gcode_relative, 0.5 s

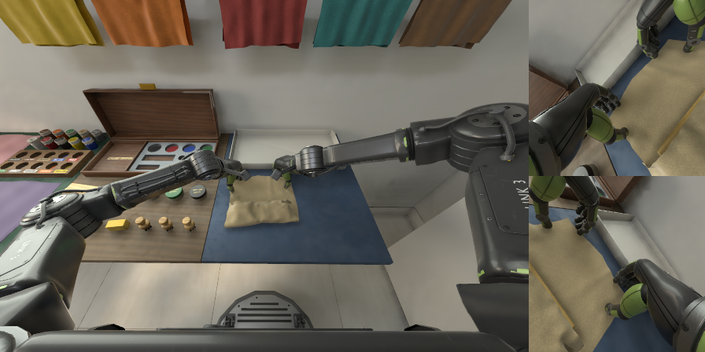R 529 -65 816, 3 0 -100, 88 47 3, 44, tips 15 17 125, 21 75 125, 4 76 125, -12 77 122, -28 79 109. L 514 109 815, 1 1 -100, -96 29 -1, 44, tips 14 -16 125, 22 -76 125, 4 -76 125, -12 -77 122, -27 -79 109. Base. Head 0 49. Camera 99 1 1330, 66 0 -75, 0 -100 0

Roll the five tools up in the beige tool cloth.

T1 G91 G1 X-0.5 Y0.0 Z0.0 A0.0 B-0.4 C0.1 S36.2
T1 M100 (thumb) 1.1 7.1 -1.4
T1 M100 (index) 0.0 -2.1 0.0
T1 M100 (middle) 0.0 -1.0 0.0
T1 M100 (ring) 0.0 -5.6 0.0
T1 M100 (little) -0.1 -6.2 0.0
T2 G91 G1 X0.4 Y-0.1 Z0.6 A0.0 B-0.3 C0.0 S35.6
T2 M100 (thumb) -1.3 -4.2 -1.6
T2 M100 (index) -1.2 2.9 0.0
T2 M100 (middle) 0.0 1.8 -0.5
T2 M100 (ring) 0.0 6.7 0.1
T2 M100 (little) 0.0 7.1 0.1
